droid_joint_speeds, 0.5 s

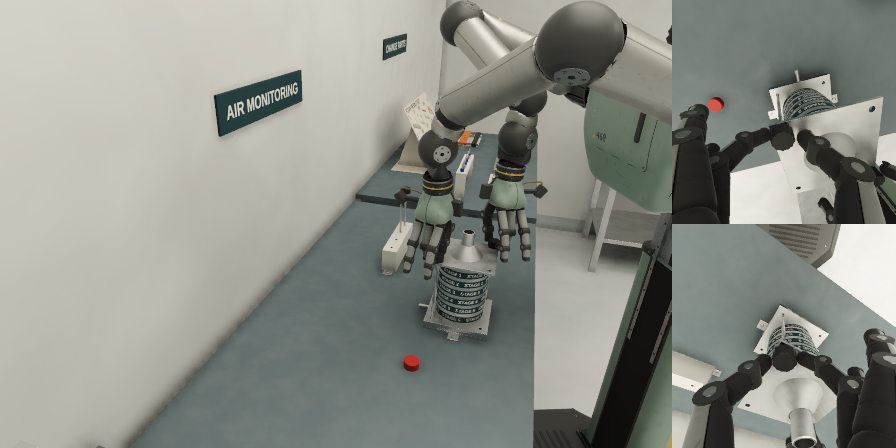R joints 115 13 -112 135 -62 1 107, 340 -33 191, 8 3 -100, -21 98 2, 26, tips 0 -22 144, 23 86 141, 0 21 147, -23 78 145. L joints 115 10 -123 101 -56 24 -131, 483 23 191, -9 -4 -100, -66 -75 8, 27, tips 0 23 145, 23 -83 143, 0 -21 146, -23 -79 144. Torso joints 781. Base. Camera 721 896 681, -2 -90 -43, -100 3 -1

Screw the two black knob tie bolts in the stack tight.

[0.11, -0.05, -0.09, 0.00, 0.12, 0.03, -2.07, 0.77, 0.000, 0.000, 0.000, 0.000, 0.028, -0.020, 0.000, 0.000, 0.000, 0.000, 0.040, -0.025, -0.19, 0.09, 0.26, -0.04, -0.31, -0.12, 1.97, 0.77, 0.000, 0.000, 0.000, 0.000, -0.003, -0.001, 0.000, 0.000, 0.000, 0.000, -0.003, -0.002, -0.003, 0.000, 0.000, 0.000]
